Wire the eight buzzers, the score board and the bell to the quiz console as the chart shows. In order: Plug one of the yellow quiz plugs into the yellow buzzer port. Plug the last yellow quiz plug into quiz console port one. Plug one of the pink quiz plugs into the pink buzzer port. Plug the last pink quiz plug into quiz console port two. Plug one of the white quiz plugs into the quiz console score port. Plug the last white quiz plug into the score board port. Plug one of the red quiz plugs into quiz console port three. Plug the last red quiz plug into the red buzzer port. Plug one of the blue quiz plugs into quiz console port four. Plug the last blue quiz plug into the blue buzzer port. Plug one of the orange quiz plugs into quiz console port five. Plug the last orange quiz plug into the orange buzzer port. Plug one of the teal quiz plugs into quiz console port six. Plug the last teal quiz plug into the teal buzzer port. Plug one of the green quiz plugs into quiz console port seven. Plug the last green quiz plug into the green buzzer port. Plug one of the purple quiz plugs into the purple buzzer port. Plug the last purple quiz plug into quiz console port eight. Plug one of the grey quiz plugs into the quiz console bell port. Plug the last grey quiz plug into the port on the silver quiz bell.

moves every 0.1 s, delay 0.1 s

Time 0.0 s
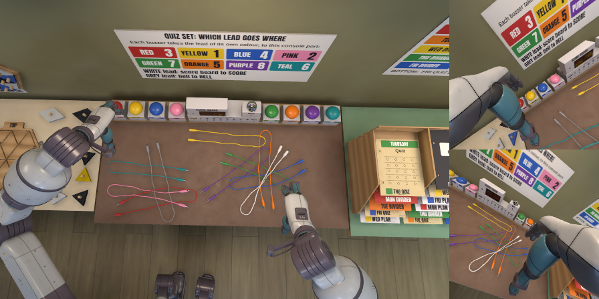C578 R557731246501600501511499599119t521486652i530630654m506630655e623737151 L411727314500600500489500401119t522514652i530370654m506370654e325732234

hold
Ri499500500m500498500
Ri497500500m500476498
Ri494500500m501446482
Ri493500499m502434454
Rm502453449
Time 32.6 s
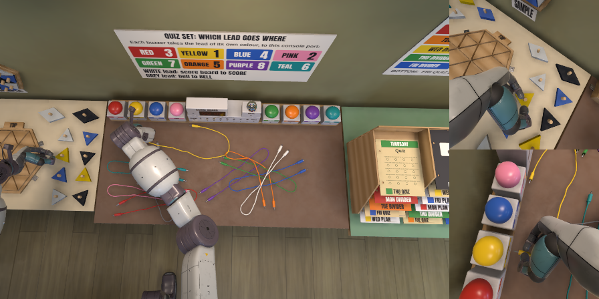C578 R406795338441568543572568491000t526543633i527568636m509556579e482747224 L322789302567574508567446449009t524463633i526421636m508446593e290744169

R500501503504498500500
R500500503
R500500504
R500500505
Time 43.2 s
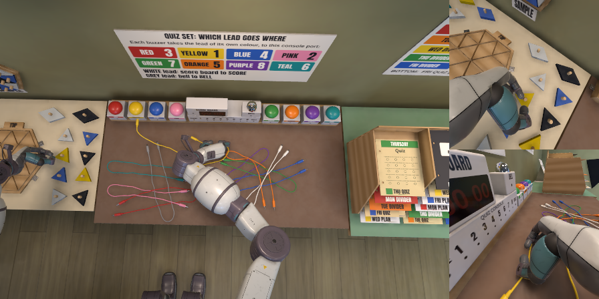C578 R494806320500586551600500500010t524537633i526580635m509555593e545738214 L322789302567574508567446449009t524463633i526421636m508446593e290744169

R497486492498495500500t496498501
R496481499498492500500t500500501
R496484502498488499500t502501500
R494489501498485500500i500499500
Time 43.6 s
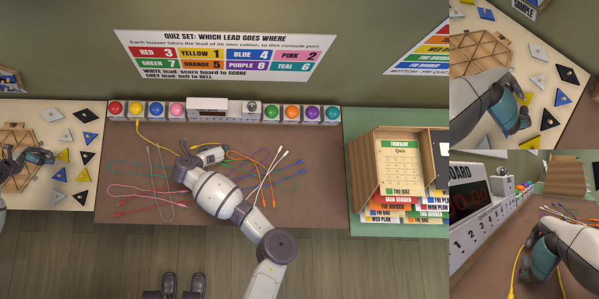C578 R493800318496587549600499510011t522536634i526581635m509555593e549734213 L322788302567574508567446449009t524463633i526421636m508446593e290744169

R494494501498484500500e516489495
R494494501499484500500e516488495
R493494501499483500500e515488495
R493494500498483500500e516490494
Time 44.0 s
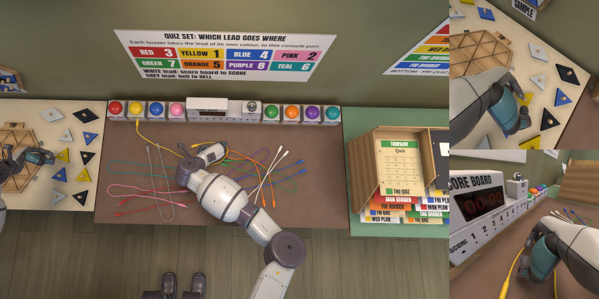C578 R489798318486588545595499532010t524537633i526580635m509555593e555730211 L322788302567574508567446449009t524463633i526421636m508446593e290744169

R493494501498484500500e514490494
R493494501498484500500e514490494
R493493501499484500500e513489494
R493495500498484500500e513490494
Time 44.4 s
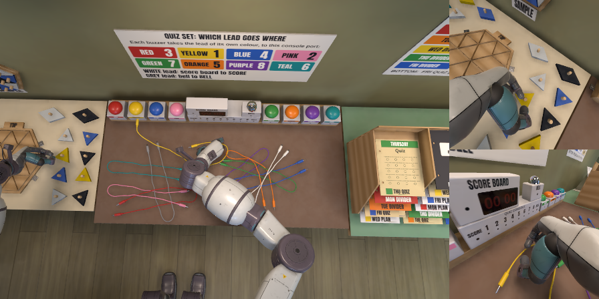C578 R486795318478589539586499550010t524537633i526580635m509555593e560726209 L322788302567574508567446449009t524463633i526421636m508446593e290744169

R495496501499486500500e511492495
R496496501499490500500
hold
R499498500500498501500
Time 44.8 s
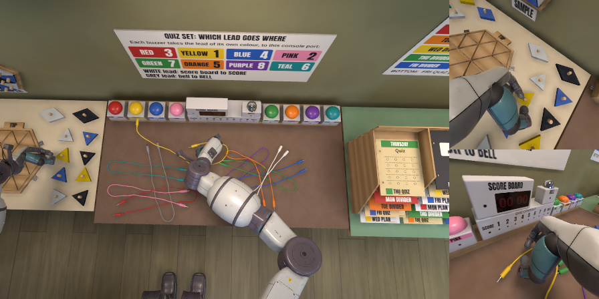C578 R484793318473590534577499564010t524537633i526580635m509555593e563724208 L322789302567574508567446449009t524463633i526421636m508446593e290744169

R500500500
hold
hold
hold
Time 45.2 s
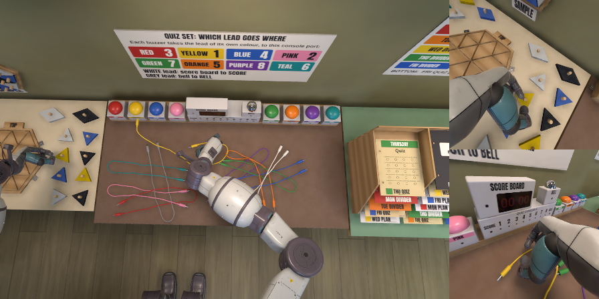C578 R484793318472590534576500565010t524537633i526580635m509555593e564724208 L322788302567574508567446449009t524463633i526421636m508446593e290744169

hold
hold
R500497500500497500500
R501494500500492500500
R502490501500487500500
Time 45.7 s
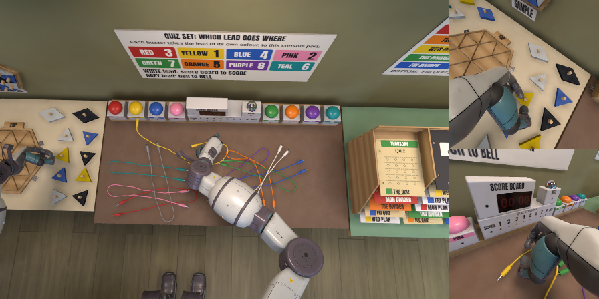C578 R484792318470590532573499569010t524537633i526580635m509555593e565723207 L322789302567574508567446449009t524463633i526421636m508446593e290744169

R502488501500484500500
R502486500500482501500e517483491
R502486500499481501500e517481492
R502487501499481501500e515482492
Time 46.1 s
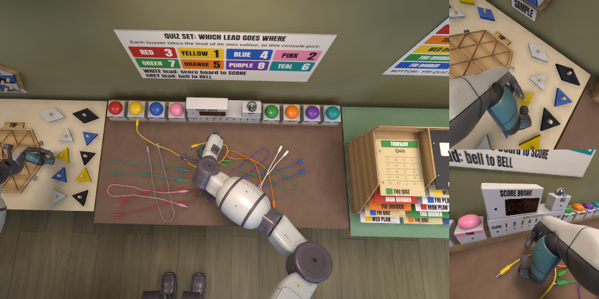C578 R484787318464590524555499584010t524537633i526580635m509555593e571716204 L322788302567574508567446449009t524463633i526421636m508446593e290744169

R501490501499480501500e512484493
R501491502500480501500e510484495
R501495503500481501500e507485498
R501498503500481501500
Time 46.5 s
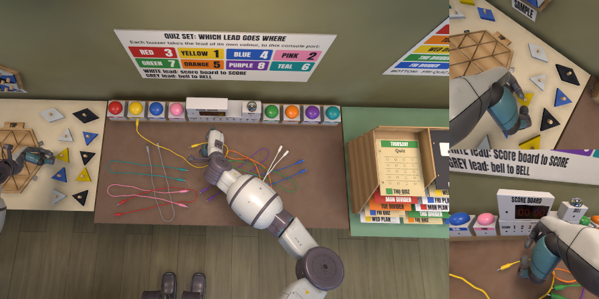C578 R484784318459590515533500594010t524537633i526580635m509555593e575710202 L322789302567574508567446449009t524463633i526421636m508446593e290744169

R499499504500481501500
R499503505499480501500
R498506505499480501500
R499507506500481501500
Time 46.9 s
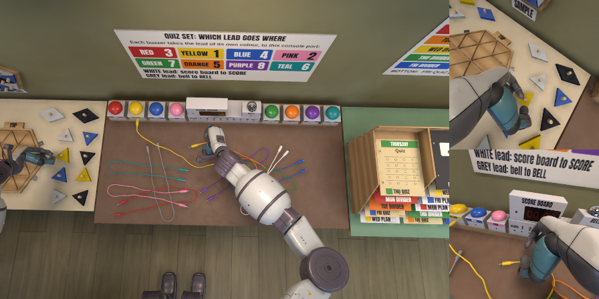C578 R483784319457590503507500600010t524537633i526580635m509555593e574706205 L322789302567574508567446449009t524463633i526421636m508446593e290744169

R499509505500481501500e491495511
R500511503500482501500
R501513500500483501500
R504517493499488500500
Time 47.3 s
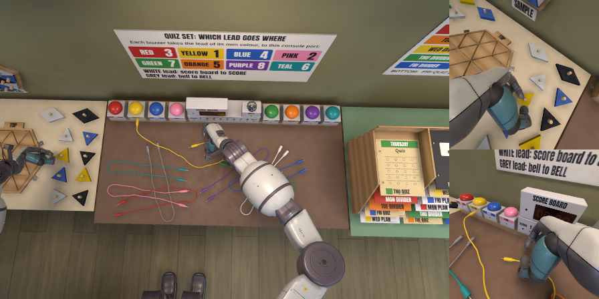C578 R483788320457590492481500598010t524537633i526580635m509555593e571707208 L322789302567574508567446449009t524463633i526421636m508446593e290744169

R506515490500493500500
R504509491
hold
hold
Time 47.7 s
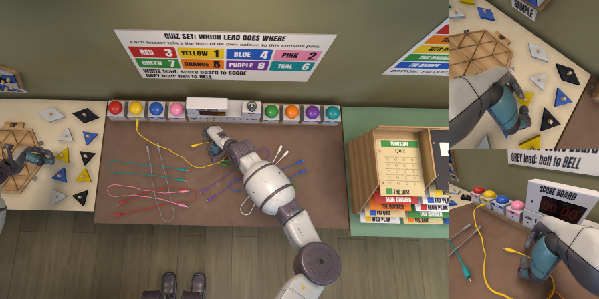C578 R485793317458590488472500596010t524537633i526580635m509555593e572710206 L322788302567574508567446449009t524463633i526421636m508446593e290744169

hold
hold
hold
R493505502500499500500
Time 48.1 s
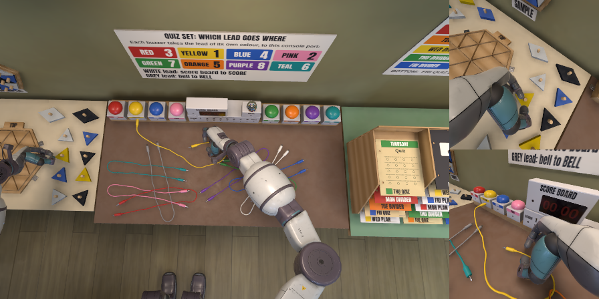C578 R485793317458590488472500596010t524537633i526580635m509555593e572710206 L322789302567574508567446449009t524463633i526421636m508446593e290744169

R484510504e488504510
R475515506500499501500e483507514
R473515508500499500500
R475517506500498500500
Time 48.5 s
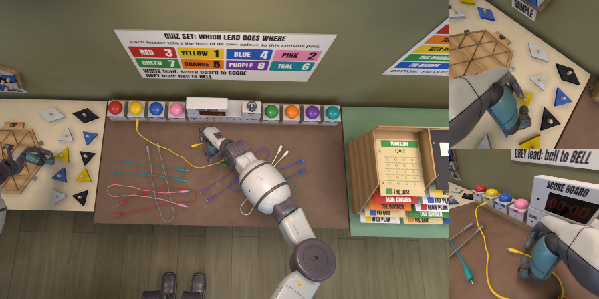C578 R477798319458590487471500596010t524537633i526580635m509555593e565713211 L322789302567574508567446449009t524463633i526421636m508446593e290744169

R480516505
R488516503
R495516501
R498514500
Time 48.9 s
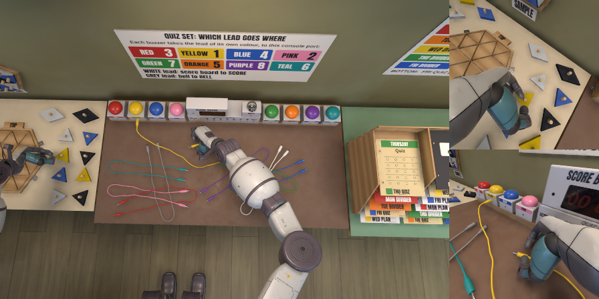C578 R471805320458590486470500595010t524537633i526580635m509555593e560718213 L322789302567574508567446449009t524463633i526421636m508446593e290744169

R500512500
hold
R500508499
hold
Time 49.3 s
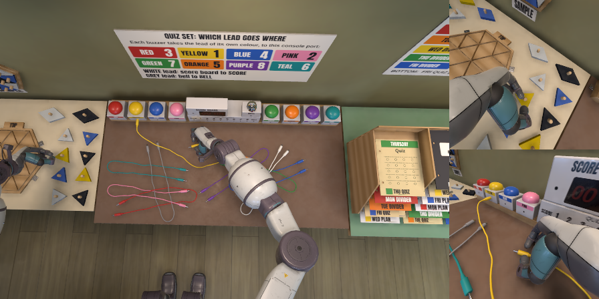C578 R471806320458590487470500595010t525537632i526579635m509555593e559719213 L322788302567574508567446449009t524463633i526421636m508446593e290744169

Ri500501501
hold
R500506499t499502501i500497501
R500504500t499504501i500496501
R500503500
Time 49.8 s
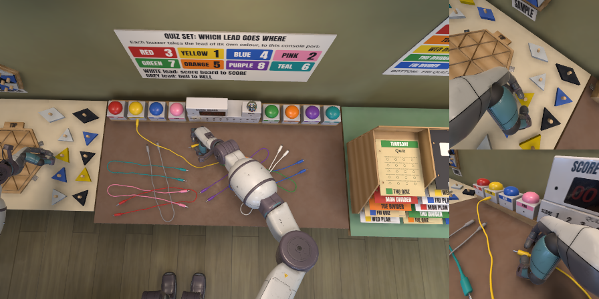C578 R471806320458590487470500595008t525538633i526577635m509555593e559719213 L322789302567574508567446449009t524463633i526421636m508446593e290744169

Ri500495500
Rt499502500i500495500
Rt500502500i501495500
Rt499503500i500495500
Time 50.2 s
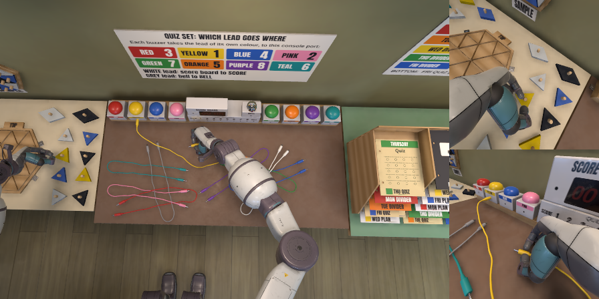C578 R471806320458590487470500595002t525541633i527572635m509555593e560719213 L322788302567574508567446449009t524463633i526421636m508446593e290744169

Rt499503500i500495500
R500501499t499499501i500499500e500497501
R500498499t500502499i501498498m500500499e501495501
R500493500t500505497i501495496m500499496e503493501
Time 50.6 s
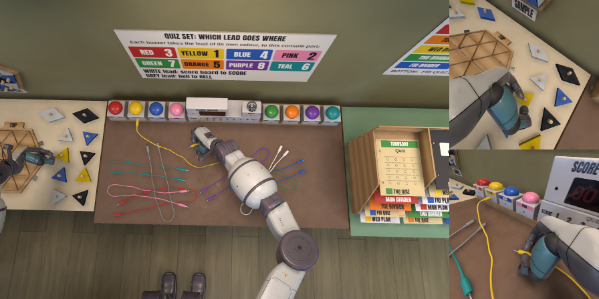C578 R470806320458590487470500595000t524542633i528569635m509555592e560717213 L322789302567574508567446449009t524463633i526421636m508446593e290744169

R501487500t501507497i501494497
R502481497t500503499i500497499m500500496
R504476490t500502499i500498499m500500496
R507475481m500500496
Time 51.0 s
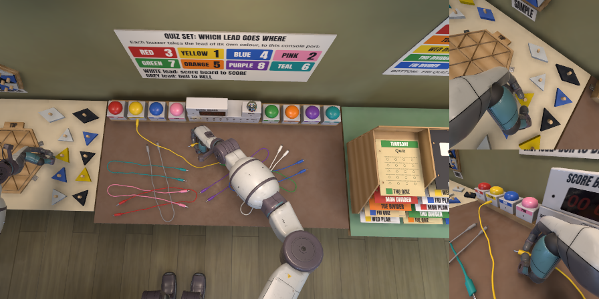C578 R471799319458590487470500595000t524543632i527569635m509554587e563713212 L322788302567574508567446449009t524463633i526421636m508446593e290744169

R512475473t501504499i501496498m500500496
R512479471t501505499i501495498m500500496e526481481
R510482476i501494498m500500496
R505488484t500506498i501493497m500500496
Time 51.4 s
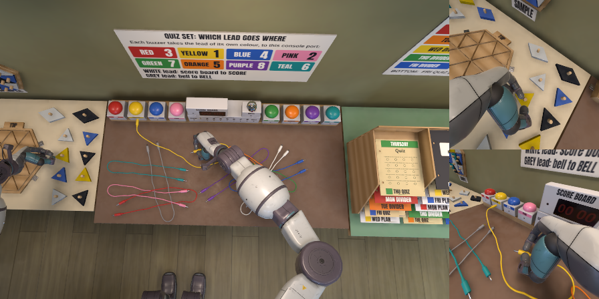C578 R476789307458590488470499595000t525543633i527568636m509554581e574706205 L322788302567574508567446449009t524463633i526421636m508446593e290744169

R502496492t500507497i501493496m500501497
Rt501505498i501495497
R500500501t501504499i501496498m500501499
hold
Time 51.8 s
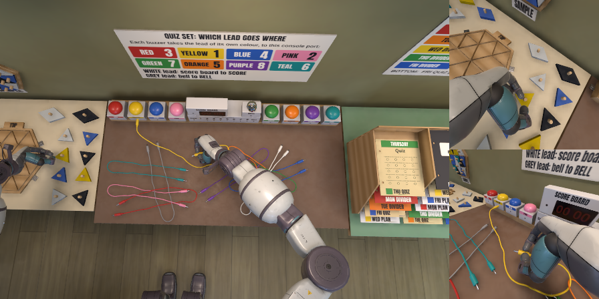C578 R476789307458590487470500595000t525543633i527568636m509555579e575705204 L322789302567574508567446449009t524463633i526421636m508446593e290744169

hold
R500499501498503500500t500504498 L510497500499500500500
R500498504496507499500 L522494500498500501500
R500497507494512498500 L537490501498500501500
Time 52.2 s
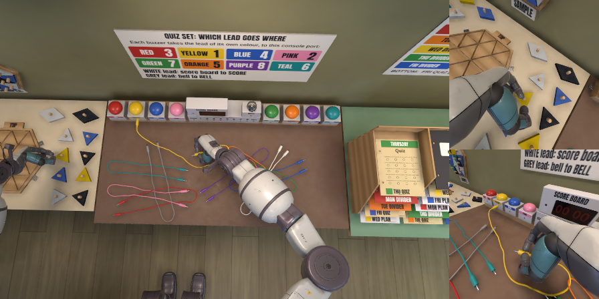C578 R476788307458589486476504597000t524543633i528569636m509555579e575704205 L327787302566575507567445450009t524463633i526421636m508446593e291744170

R501496508493516498500 L546487501498500501500
R502495509492518498500t501505498i501495497e494488509 L552486501498500501500
R502495510492518499500t501506497e493490509 L554485501497500501500
R501494510492518499500i501494496 L554488501497500501500
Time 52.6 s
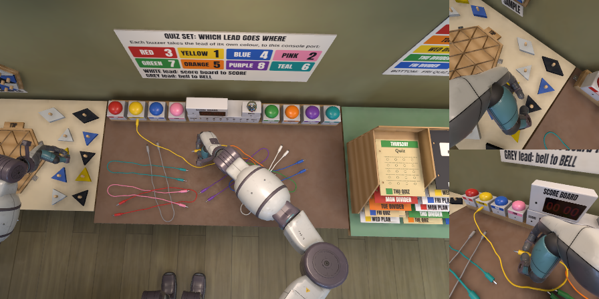C578 R477786311455588486500515599000t525543633i528569636m509555579e572700208 L348781303565576505568445452009t524463633i526421636m508446593e296747177

R501496509492518499500t501507497i501493496 L555491501497500501500e520506523
R501496509492518500500t501508496i501492495 L556495501497500500500e522507524
R501495509492518501500t501509496 L555497501497500500500
R501495508492518501500 L556502501497500501500
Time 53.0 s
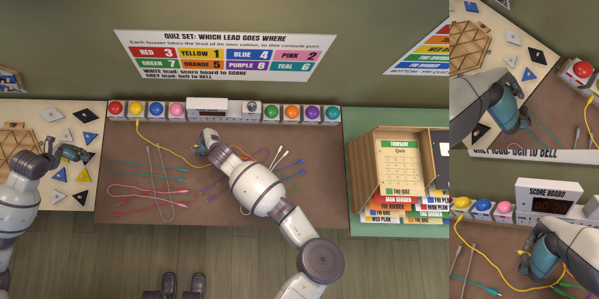C578 R477784314451587487521526594000t525543633i527569636m509555579e569699211 L368779303565576503569444454009t524463633i526421636m508446593e305750186

R501496508492517502500 L556506501497500501500
R501497508492517502500 L555509501497500501500
R501499507492518503500e492497508 L554512500497499501500
R500499506493518503500e493496507 L552512500497499501500e531509519
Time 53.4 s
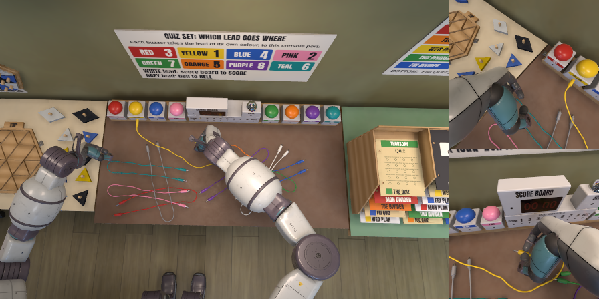C578 R477783318445583490542537583000t525543633i527569636m509555579e566698214 L390782303563577500570443457009t524463633i526421636m508446593e318755195

R501499505493518504500 L549512500e530507517
R501499505493518504500 L539509500498500500500
R502501504493518505500t501508497 L528507500
R501503503494517505500t502509496 L513504500
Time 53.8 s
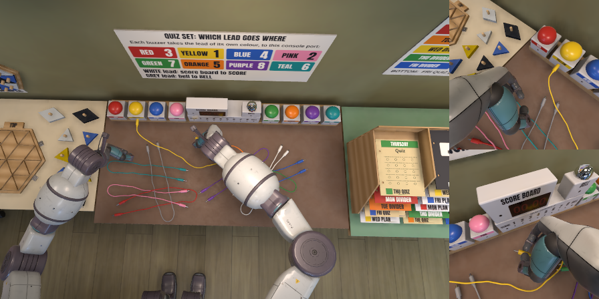C578 R478783320437578498560550563000t525543633i527569636m509555579e564698216 L407787304563578498570442459009t524463633i526421636m508446593e328758201

R500503503494517506500 L504502500
R500502503495518506500t501506497i501494497 L500500500500500500500
R501504502495518506500t501505497i501495497
R502506501496518506500t501506497i501494497e500503500 L500500500
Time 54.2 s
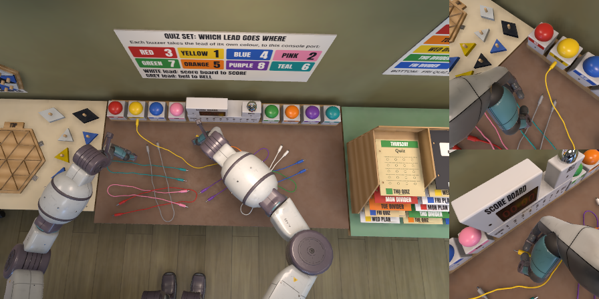C578 R477784322432573507567558546000t525543633i527569636m509555579e563701216 L407787304563578498570442459009t524463633i526421636m508446593e329758201

R501506500496518507500t501504498i501496498e500503499
R501506500496518507500e501505498
R500506500497517508500e502507497
R500508500497517508500
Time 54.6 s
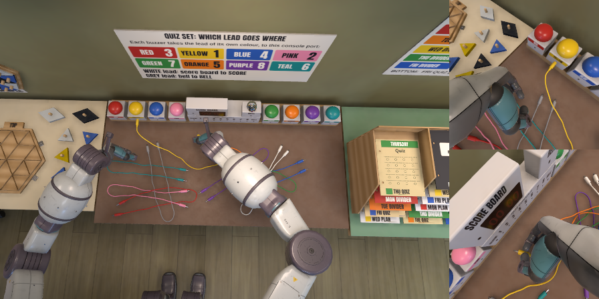C578 R478786322428567521570567525000t525543633i528569636m509555579e563703215 L407787304563578498570442459009t524463633i526421636m508446593e329758201

R500506501498518508500
R500506503499517508500
R500509506499516507500
R500510514499513506500
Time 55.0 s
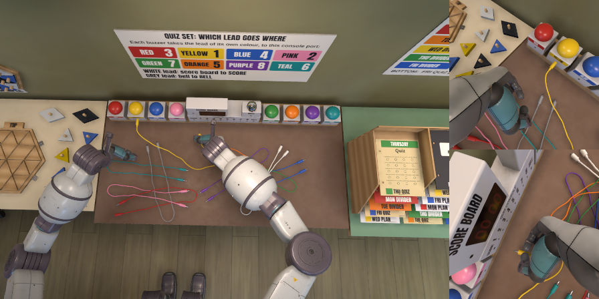C578 R478789324428559536565575507000t525543633i528569636m509555579e564707214 L407787304563578498570442459009t524463633i526421636m508446593e329758201

R500512521500511505500
R501512523500508504500e486507509
R500510520500506503500i501495497
R500504513t501505498i501494497
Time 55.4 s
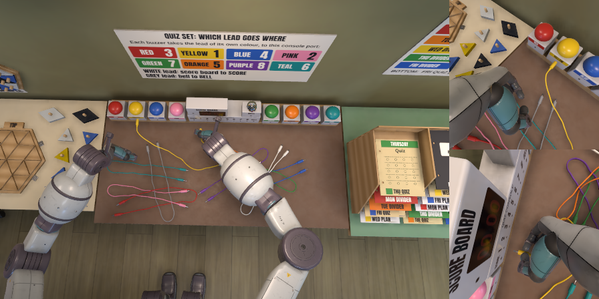C578 R478793334429555545561580498000t525543633i528569636m509555579e558710217 L407787304563578498570442459009t524463633i526421636m508446593e329758201

R500502504t501506497i501494496
Ri501494497
Rt501504499i501496498
hold
